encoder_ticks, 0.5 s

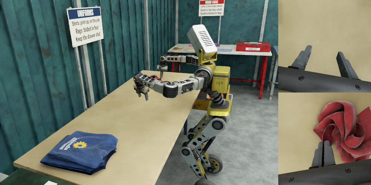R joints 85 49 -85 46 86 -81 -108, 572 -474 870, 13 -2 -99, 96 27 12, 2. L joints 96 67 -90 95 113 -81 -81, 457 284 954, 5 -41 -91, -94 29 -18, 60. Torso joints 350. Base. Camera -182 1711 1620, 40 -84 -37, -91 -41 -5
3012,2610,1081,2577,3028,1129,815,2,3138,2807,1024,3128,3331,1124,1124,60,350,0,0,2048

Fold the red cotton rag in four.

3059,2673,1117,2710,3036,1075,905,0,3135,2772,1031,3146,3325,1147,1202,54,350,0,0,2048
